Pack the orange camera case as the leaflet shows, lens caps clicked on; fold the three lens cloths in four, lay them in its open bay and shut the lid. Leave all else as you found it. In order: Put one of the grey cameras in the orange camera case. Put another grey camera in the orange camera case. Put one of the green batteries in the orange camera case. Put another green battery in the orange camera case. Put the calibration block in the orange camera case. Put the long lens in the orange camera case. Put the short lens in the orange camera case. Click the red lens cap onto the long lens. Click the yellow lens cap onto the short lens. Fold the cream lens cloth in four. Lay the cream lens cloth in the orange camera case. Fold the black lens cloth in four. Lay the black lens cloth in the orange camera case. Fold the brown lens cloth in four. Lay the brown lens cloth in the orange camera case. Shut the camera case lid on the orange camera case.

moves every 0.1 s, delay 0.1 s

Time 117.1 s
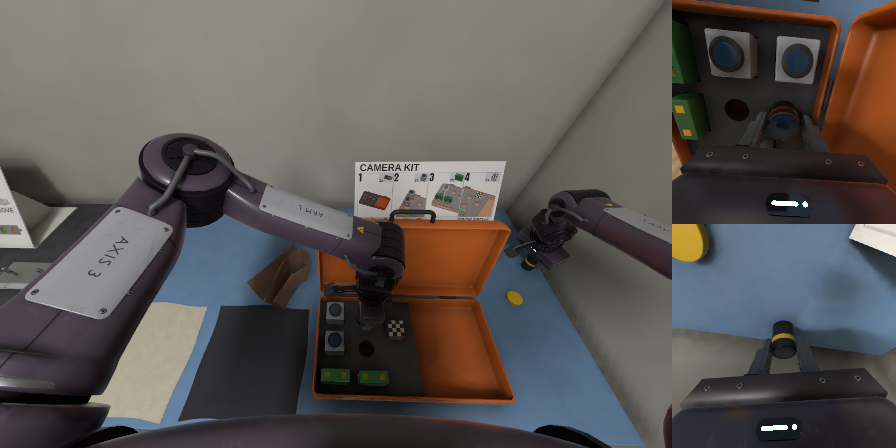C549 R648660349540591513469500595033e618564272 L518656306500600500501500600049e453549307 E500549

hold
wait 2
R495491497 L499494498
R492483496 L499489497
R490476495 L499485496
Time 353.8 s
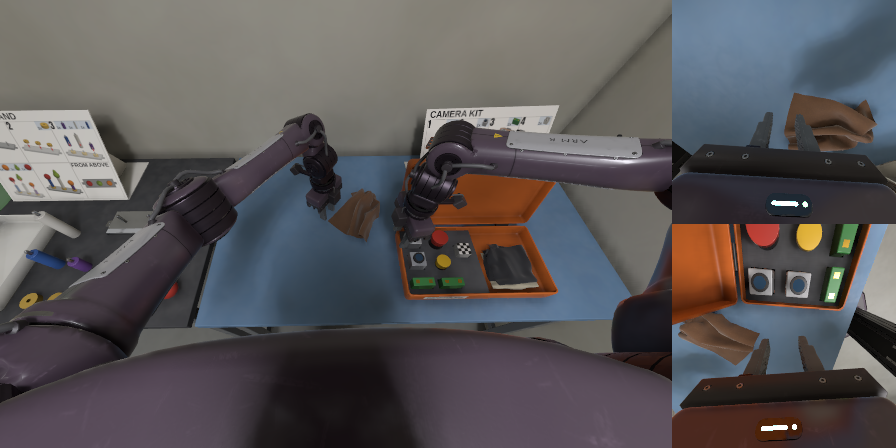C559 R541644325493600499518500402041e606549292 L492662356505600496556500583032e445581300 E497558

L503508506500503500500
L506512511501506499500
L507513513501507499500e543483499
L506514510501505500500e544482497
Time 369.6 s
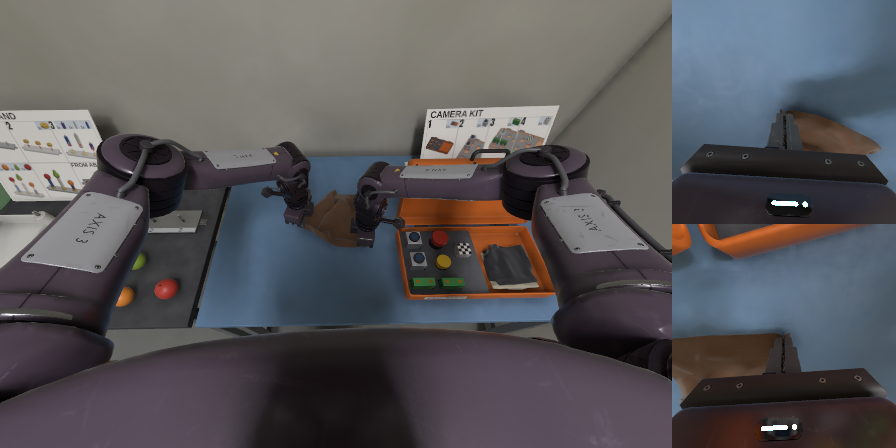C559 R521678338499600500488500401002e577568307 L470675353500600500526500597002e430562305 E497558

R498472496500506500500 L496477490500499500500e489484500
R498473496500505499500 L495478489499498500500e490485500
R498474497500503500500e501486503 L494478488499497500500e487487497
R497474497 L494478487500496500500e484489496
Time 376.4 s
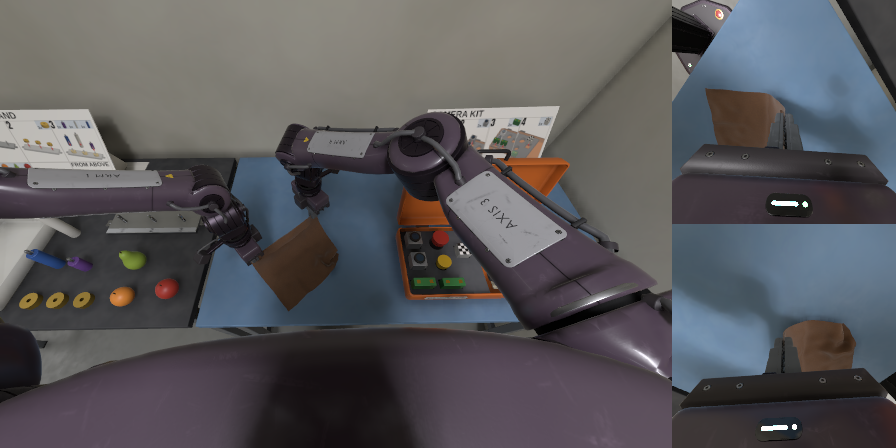C559 R481662354500600500568500427002e531559308 L441662317500600500433500574002e390549285 E497558

hold
hold
R503499498
hold
hold
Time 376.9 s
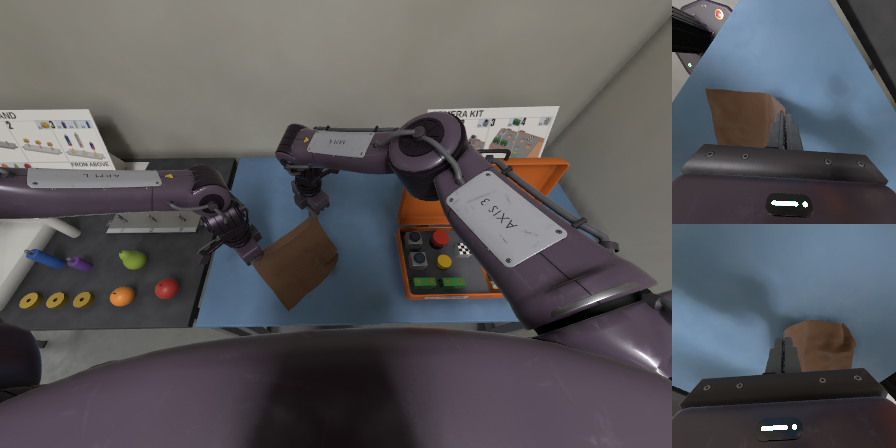C559 R482662354500600500568500427002e531559308 L441662317500600500433500574002e390549285 E497558

hold
hold
R498499502502500502500 L498500502501499502500
R495500506503500503500e499503498 L494500506503499503500e500506500
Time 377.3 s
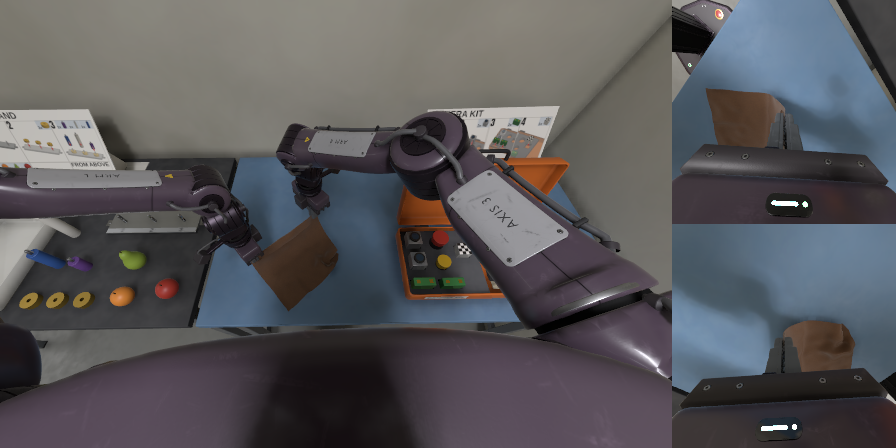C559 R481662354500600500568500426002e532559308 L441662317500600500432500574002e390549285 E497558

R493501508504500504500e496505499 L492501509504500504500e498508499
R491500508505500504500 L491501510505500504500e501505500
R491500509505500504500 L491500510505500504500e500502501
R492501508505500505500 L491501509505500504500
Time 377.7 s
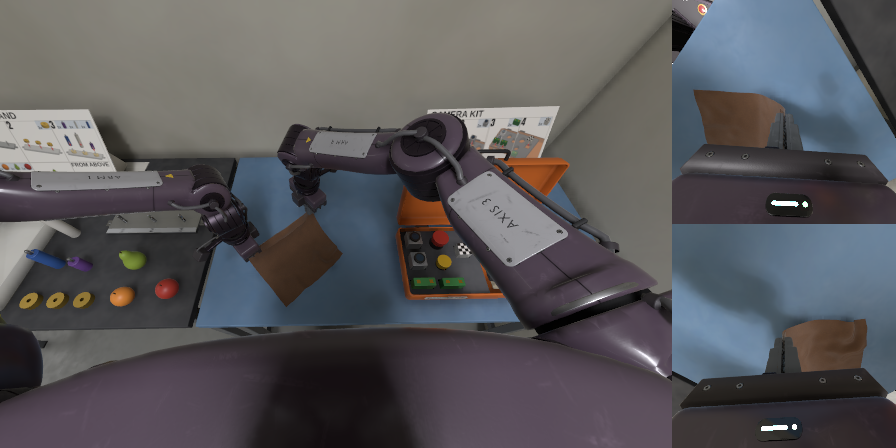C559 R477663359494600507567509427002e532559308 L437663322494600506432491573002e390551284 E497558

R492500509505500505500 L491500510505500505500
R493500509504500504500 L492500510504500505500
R494500507504500503500 L493500508504500504500
R495500506504500503500 L494500506503500503500
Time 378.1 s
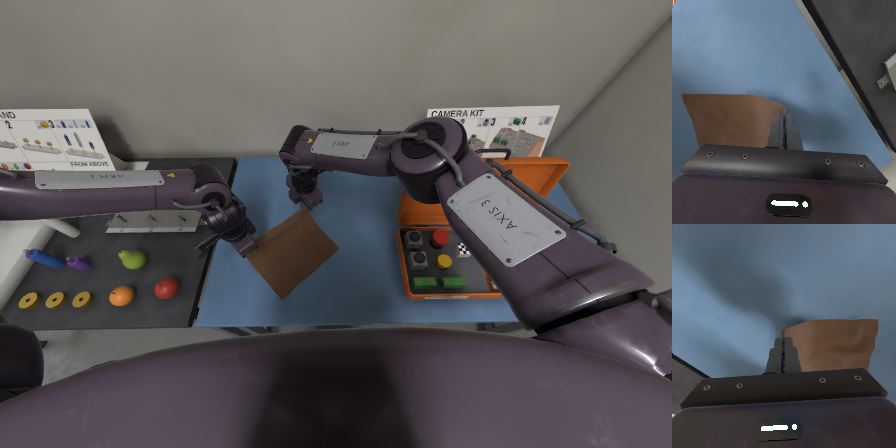C559 R473663363488598513567518428002e532561308 L433663326487598513433482572002e390551285 E497558

R497499502 L497499502502500501500
hold
R502499498 L501499499
hold
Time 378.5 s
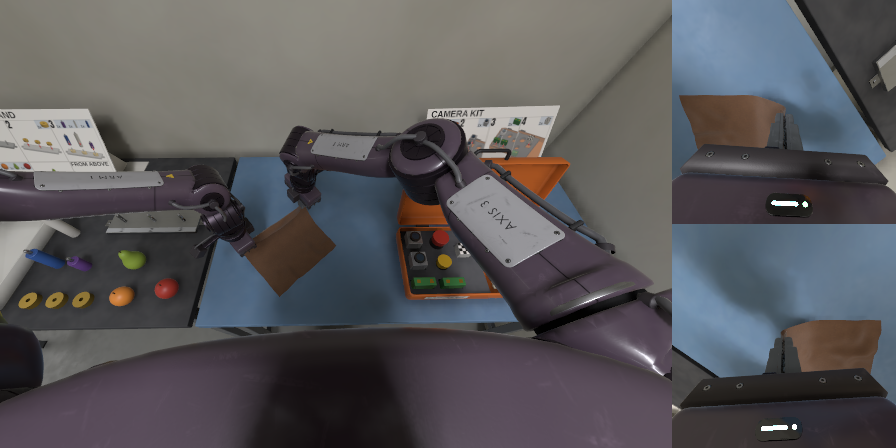C559 R472663365486598515566521428002e532561308 L432663328486598515434479572002e390551284 E497558

hold
hold
R505498493499499500500 L506499493
R509498487 L511498487499499500500
R513498484499499499500 L513498483499499499500
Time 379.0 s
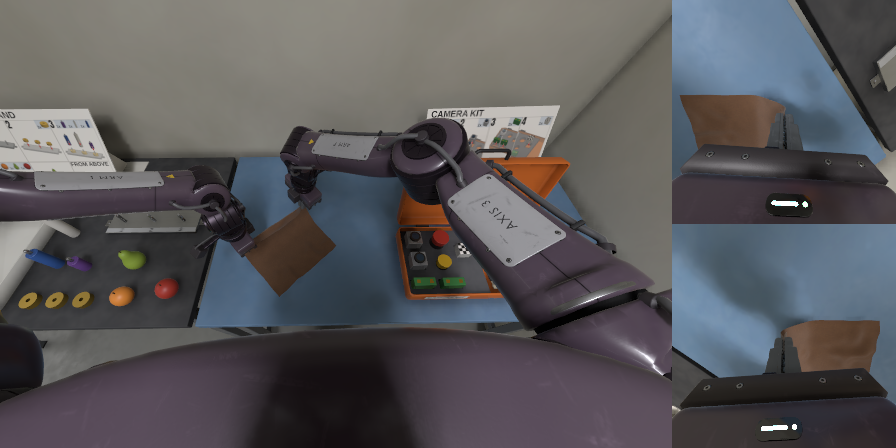C559 R473663364486598515567520428002e534561308 L432663327486598515434480572002e390552284 E497558

R514498483 L515498481499499499500
R514500483499499499500 L515500482499498499500
R514501483498499499500 L514502483498499499500
R513503484498499498500 L513504483498500498500
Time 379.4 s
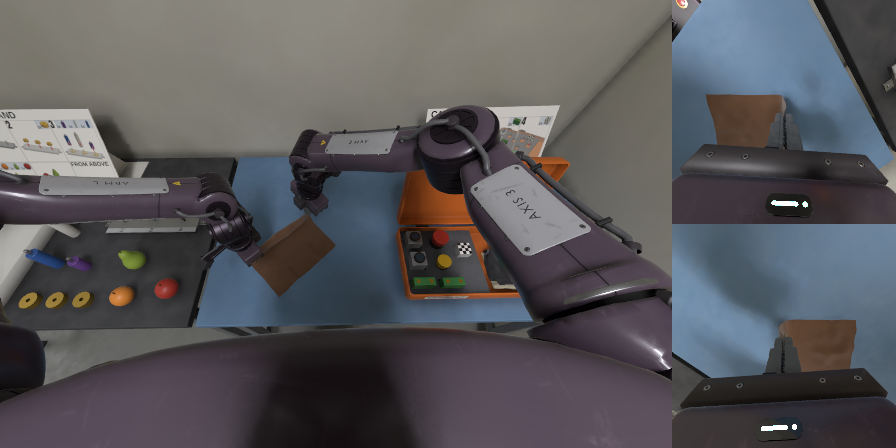C559 R478663357487598513568518429002e542558311 L438663320487598513432482571002e391553285 E497558

R513505485498499498500 L513504484498500498500e506503504
R514506485498500498500 L514506485498499498500e506503506
R514507485498500498500 L514508485498500498500
R514509486498500498500 L514509486498500498500
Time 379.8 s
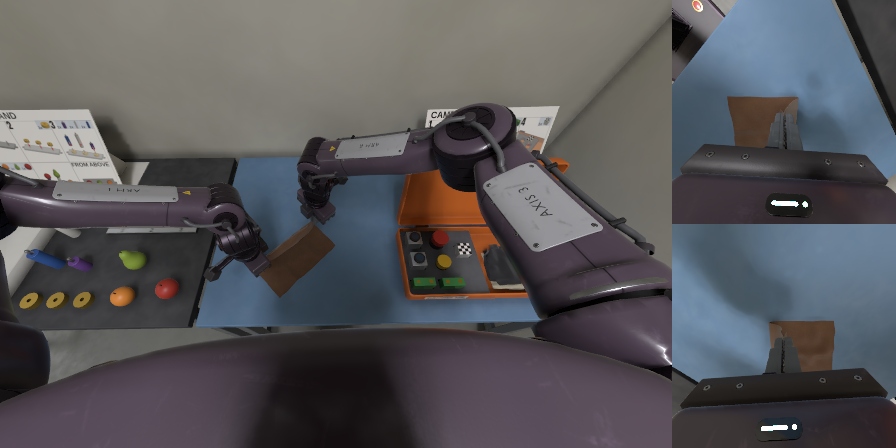C559 R483665351490599510569514429002e547558312 L444665313490599510431486571002e392555287 E497558

R513509487498500498500 L513508487498500498500
R512510487497500497500 L511509488497500497500
R511510488496500497500 L511510489497500497500
R510510489496500496500 L510511489496500496500
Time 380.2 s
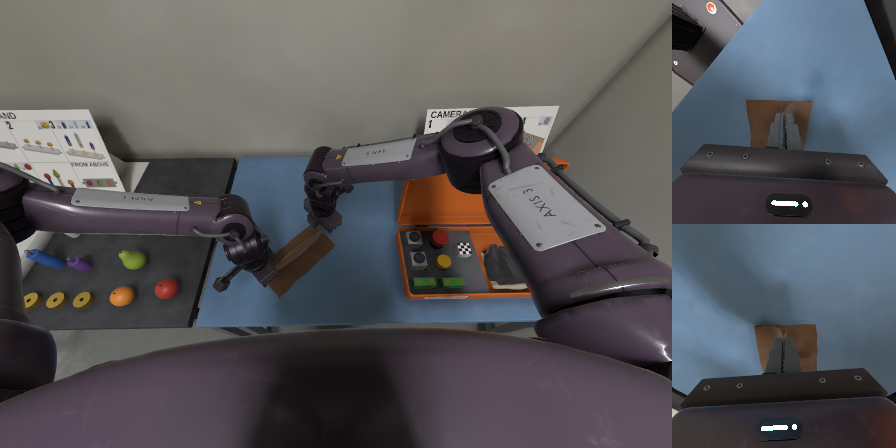C559 R488670345494600506569509429002e549560312 L449670307494600506431491571002e394558288 E497558

R510511491496500496500 L509511490496500496500
R507511493497500497500 L507510493497500497500
R505510495498500498500 L505510496498500498500
R503510497 L502510497
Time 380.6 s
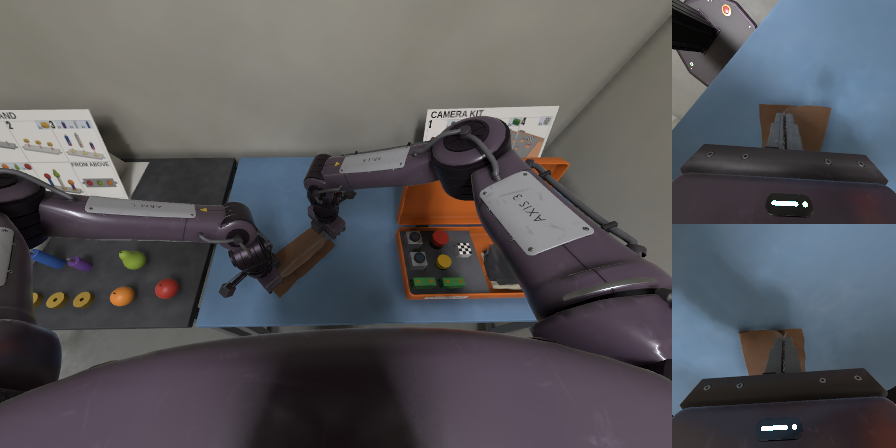C559 R492676341499600500570501428002e546564311 L453675304499600500430499572002e395563288 E497558

R501510499 L501510499
R500509499 L500509500
R500507500 L500508500
R500504500 L500504500
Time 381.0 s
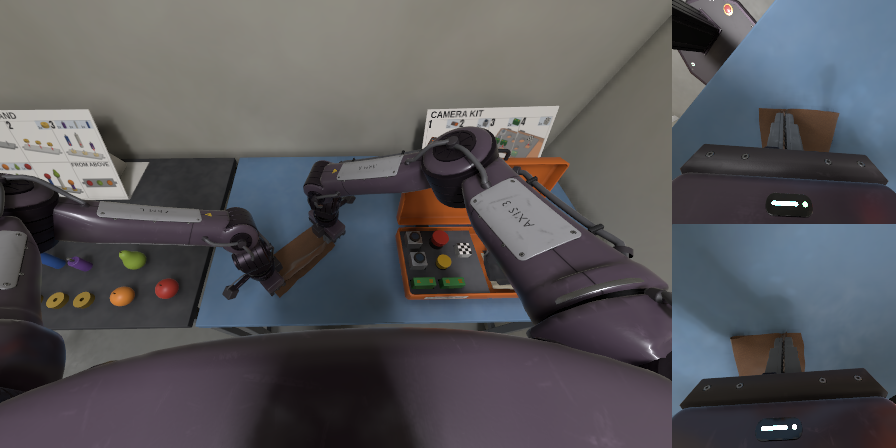C559 R492680341500600500570500428002e545566310 L453680303500600500430500572002e396565288 E497558

hold
hold
hold
L501500499
R501500499 L502500498
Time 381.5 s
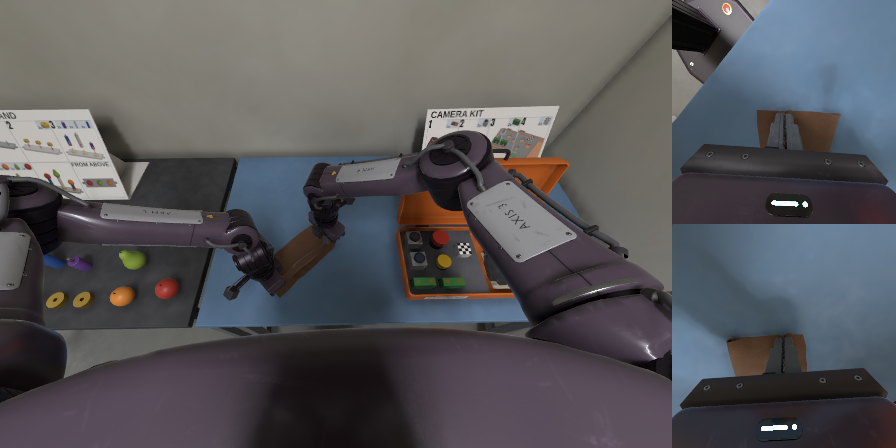C559 R492681342500600500570500428002e544567310 L453681304500600500430500572002e396565288 E497558

R501501499 L503501497e504498504
L503501497e504498504
R502501499 L502501498e503501502
R502501498500500500510 L502501498500500500510e501501501
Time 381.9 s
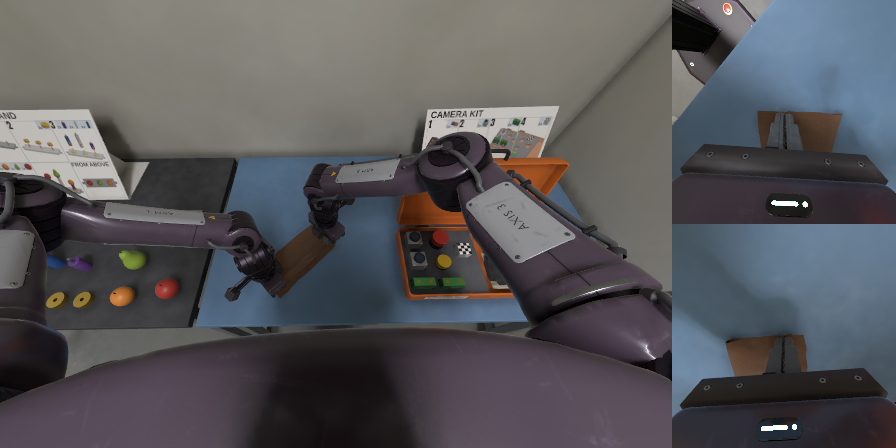C559 R492681342500600500570500428002e544568310 L453682303500600500430500572002e397565289 E497558

R502500498 L502500498e502502501
R503500497 L502500497
R504500496 L503500496
R504500496500500500517 L504500497500500500510
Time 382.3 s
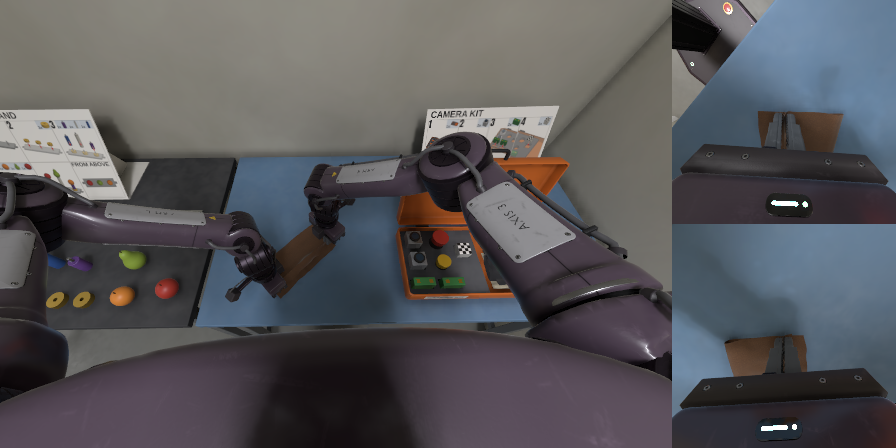C559 R493682341500600500570500428011e545567310 L454681302500600500430500572012e397565289 E497558

R504500497e499498500 L504500497
R503500497 L503500497
R503500496 L503500497
R503500496500500500509 L503500497500500500509
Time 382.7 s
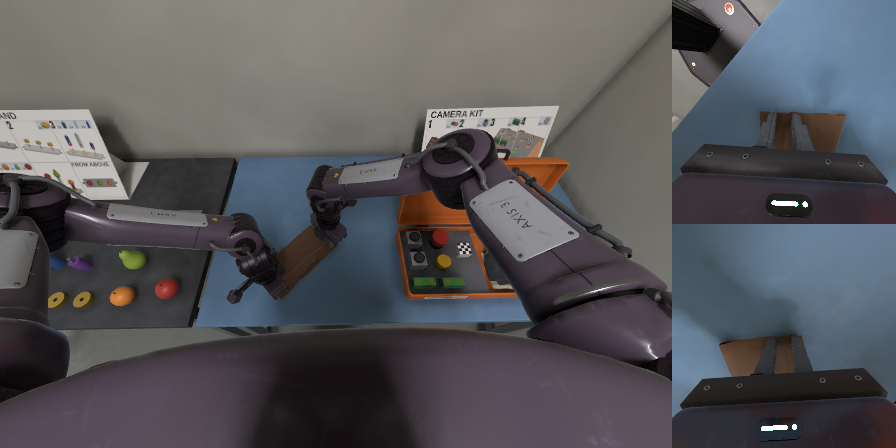C559 R494682340500600500570500428022e545566311 L455682302500600500430500572022e397566290 E497558

R503500497 L503500497
R503500497 L502500497
R503500497 L502500497
R503500497 L502500497
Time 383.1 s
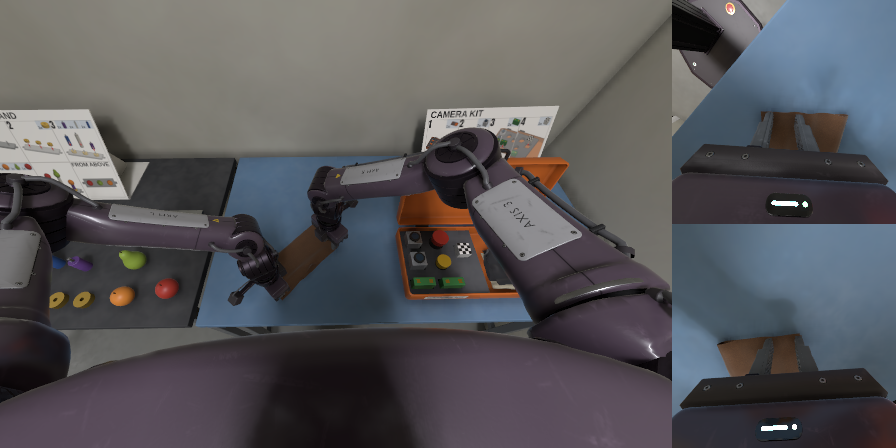C559 R495682339500600500570500428030e547566311 L456682300500600500430500572031e398566290 E497558

L502500498
hold
hold
R501493498 L501493499
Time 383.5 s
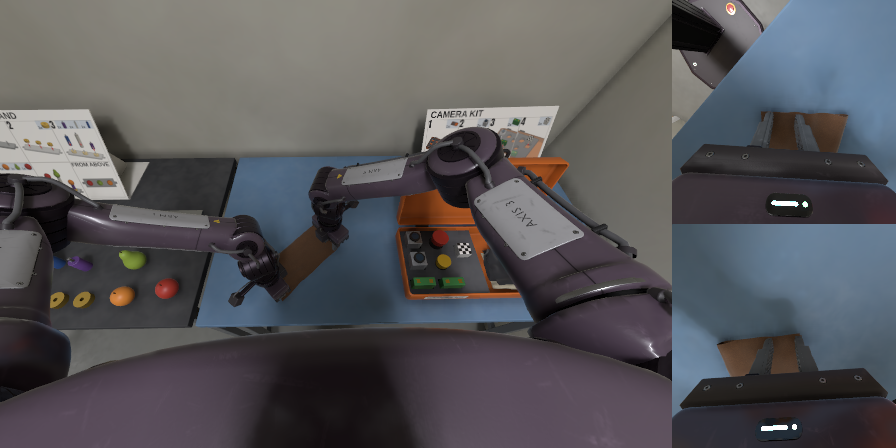C559 R495682339500600500570500428030e547566311 L456682300500600500430500572031e398566290 E497558

R502486498 L500486500
R502481499 L499482501
R502480498500500500505 L498480502500500500505
R501479498500504500500 L495479505500504501500
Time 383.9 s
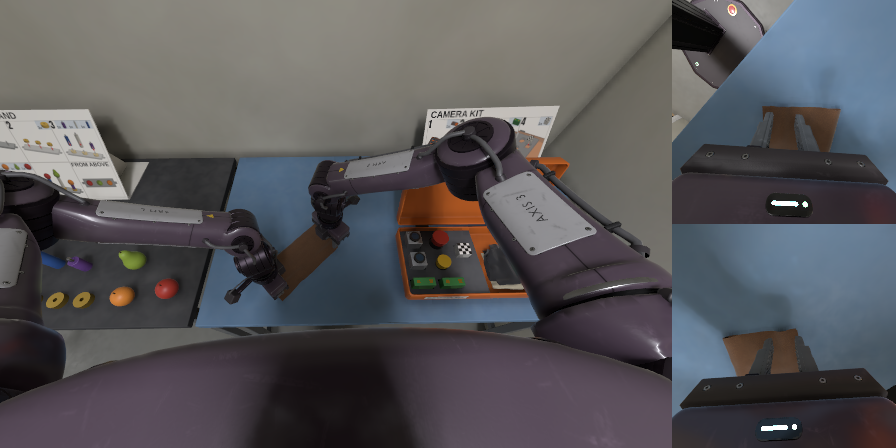C559 R495676339500600500570500428031e549563312 L456676300500600500430500572031e396564289 E497558

R502479498500508500512 L492479509500508500512
R502478499500510500500 L488478513500510500500
R502477498500512500505 L485476515500512500506e493480495
R502477498500512500500e506490501 L486478514500512500500
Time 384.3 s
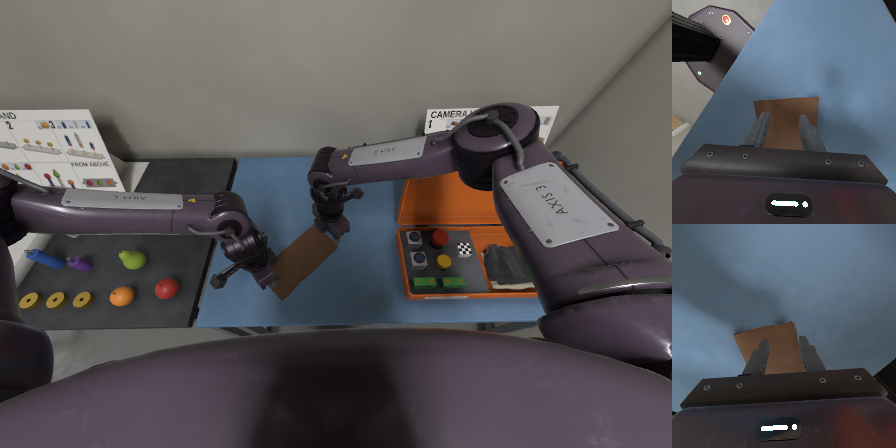C559 R496664338500600500558500418048e554557313 L450664306500600500442500582048e391554286 E497558

R503481497500510500500e504491501 L488481511500510500500
R502486498500507500500e502492500 L491486508500507501500
R501491498500505500500e500496500 L495491505500505501500
L498495503
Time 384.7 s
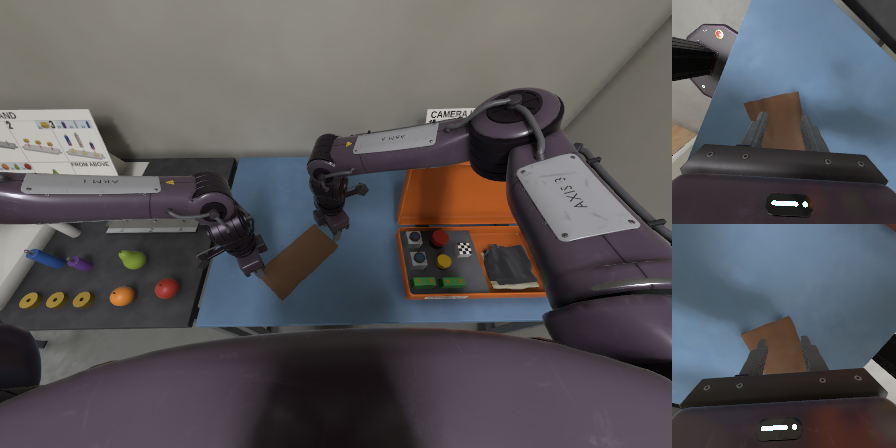C559 R496659338500600500548500412048e556554313 L446659310500600500452500588048e389550284 E497558

R502499499500500500503 L500498501500500500503
hold
hold
hold
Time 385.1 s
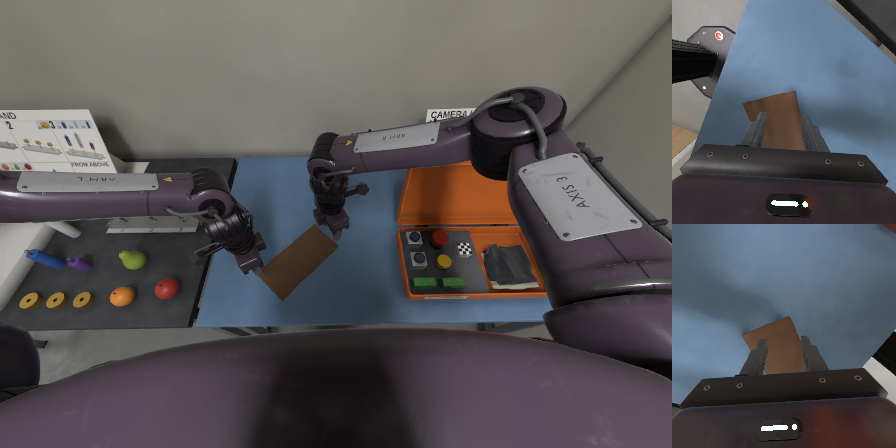C559 R496658338500600500547500412049e557553313 L445658311500600499453501588051e389550284 E497558

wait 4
R500499499
hold
hold
hold
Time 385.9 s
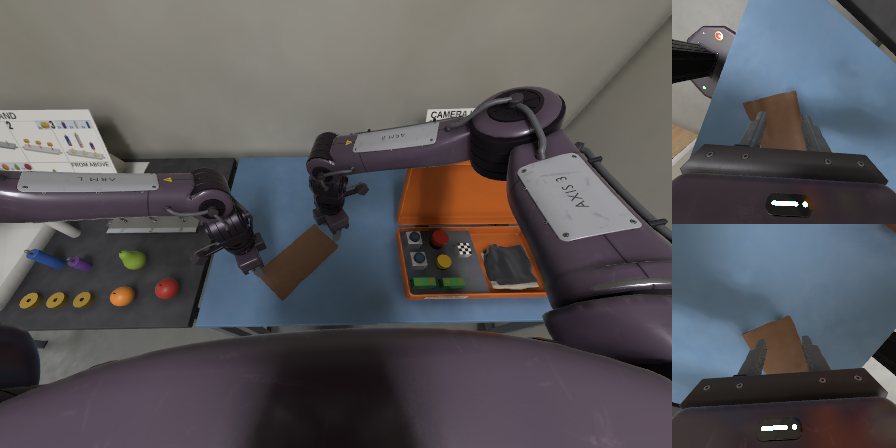C559 R496658338500600500548500412051e556553313 L445658311500600499453501588051e389550284 E497558

R500500497500503501500 L502500501501503500500
R499501494500506502500 L503501504501506499500
R498502491499508502500 L504502506500508499500
R497503490499510502500 L505502508500510498500
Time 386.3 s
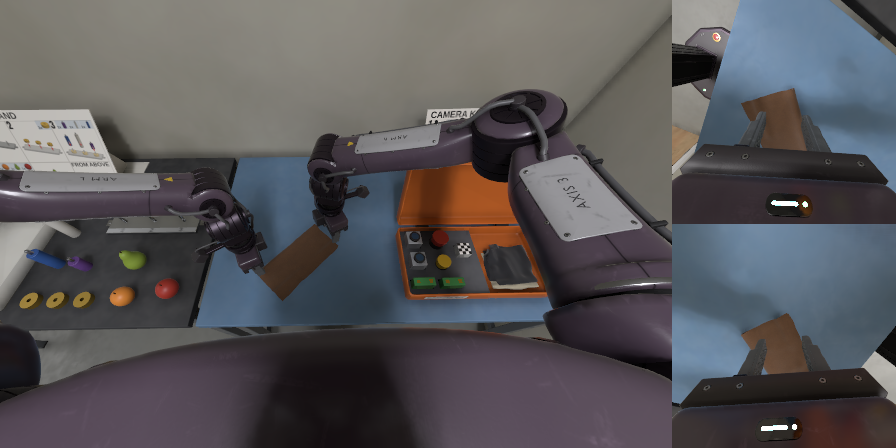C559 R495659336498600500542501409051e557554313 L446659313501600500458500591051e389550284 E497558

R496503488500513502500 L506503511501513497500
R494503485500515503500 L507503512501515497500
R494504484500515503500 L507503512501515497500
R494504485499515503500 L508503512501515497500
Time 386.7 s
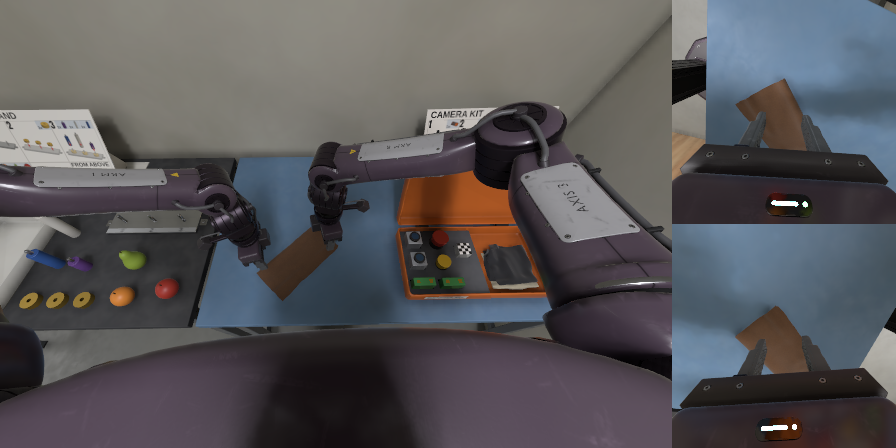C559 R493660331495600500523501403051e560558312 L448660318505600500478501597051e391550286 E497558

R495504485499516504500 L507503513500516497500
R494504485500516504500 L507504513500516497500
R494504486500515503500 L508504511501515497500
R493504488500515503500 L508504510501515497500
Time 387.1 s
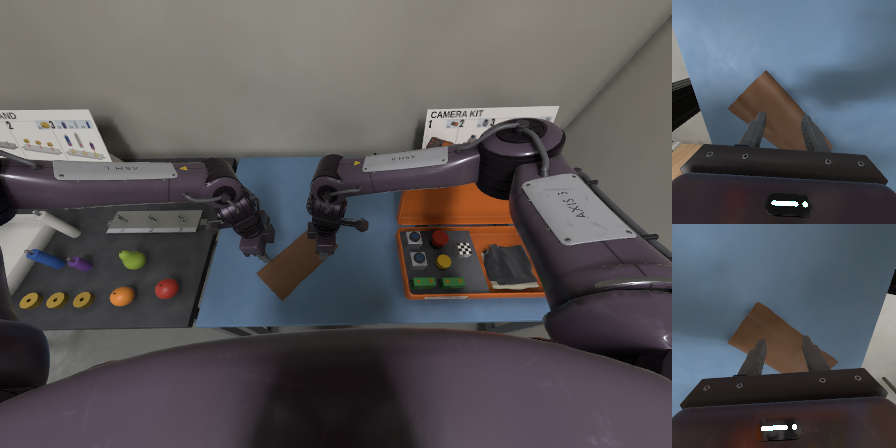C559 R489663324489599501495501400051e563564311 L452663324511599498505501600051e395551289 E497558

R492506490500516503500 L508505509500516498500
R492507493500516503500 L509507507500516498500e516499512
R492507494501516502500 L509507506500516498500e515502512
R491507495501516502500 L509507505499516498500e515504510
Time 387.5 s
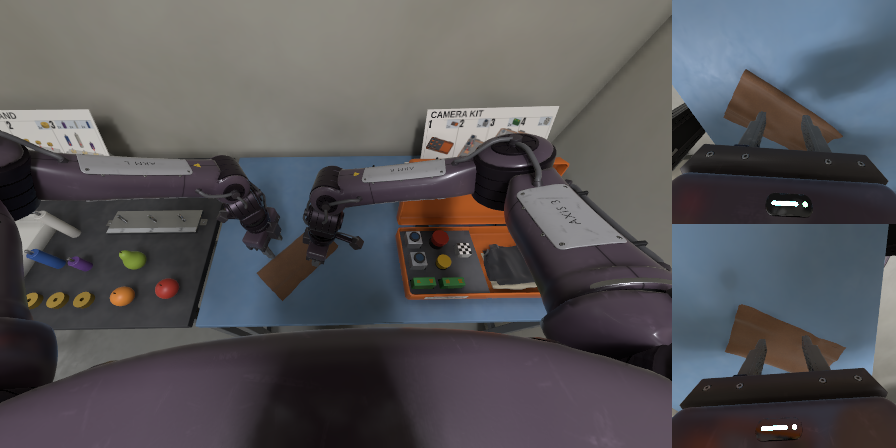C559 R485666321486599505471501404051e563569310 L455666328513599495530501596051e400551293 E497558

R491508496501515502500e493509498 L509508503499515498500
R491508496501515502500e493508498 L509507504500515498500
R491508496502516502500e493510497 L509507504499516498500e515509508
R491508495501516502500e493512497 L509508503499516498500e514514506
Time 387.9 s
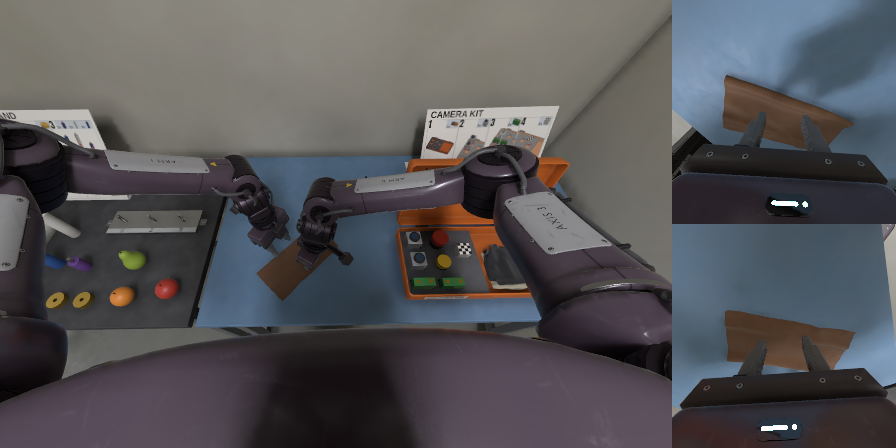C559 R481669320485599509451501413051e560572310 L458669330515598491549501587051e405552297 E497558

R492506496501514502500 L508507503500514498500e513510507
R493506497501512502500 L507506503499512499500e515506506
R495507498501509502500 L505506502499509499500
R498508498501506501500 L504507501500506499500
